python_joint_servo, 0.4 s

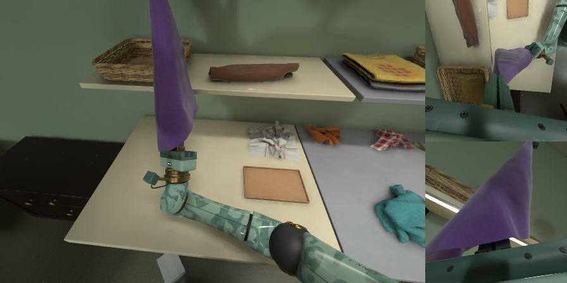R joints 41 -12 -78 67 -77 -93 89, 473 137 1115, 70 6 71, -44 -74 50, 2. L joints 140 21 -90 66 164 -134 173, 487 120 1412, 27 -9 -96, -91 29 -28, 2. Torso joints 366. Base. Head 6 46. Camera 136 8 1404, 69 7 -72, 10 -99 0
right.servo_j([0.719, -0.215, -1.362, 1.161, -1.351, -1.622, 1.557])
right.gripper.move(0.002)
left.servo_j([2.440, 0.360, -1.571, 1.159, 2.866, -2.333, 3.017])
left.gripper.move(0.002)
torso.move(0.366)
base.move(0.000, 0.000, 0.000)
head.move(0.101, 0.800)

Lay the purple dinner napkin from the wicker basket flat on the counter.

right.servo_j([0.715, -0.200, -1.365, 1.199, -1.335, -1.595, 1.557])
right.gripper.move(0.005)
left.servo_j([2.391, 0.363, -1.481, 1.164, 2.862, -2.412, 2.996])
left.gripper.move(0.003)
